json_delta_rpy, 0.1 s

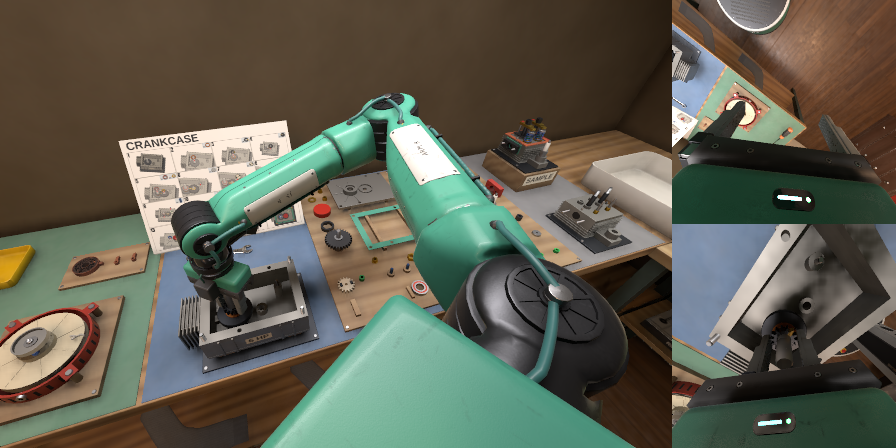R 486 -170 74, 0 0 -100, -94 -35 0, 37. L 465 317 428, 0 0 -100, 0 100 0, 110. Base. Head -49 42. Camera 109 -62 596, 49 -56 -67, -75 -66 0

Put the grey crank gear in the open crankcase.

{"right": {"position": {"x": 0.0, "y": 0.0, "z": -2.5}, "grip": 0.00}}
